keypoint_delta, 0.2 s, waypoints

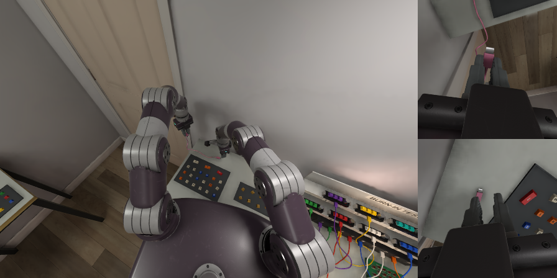R 87 821 480, 7 100 1, 25 0 -97, 21. L -136 714 562, 2 100 -2, -81 1 -58, 13. Base. Camera 908, 0 81 59, 100 0 0

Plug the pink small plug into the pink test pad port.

R484519512511500496492500494 L500500500511500508489500492 B500500500
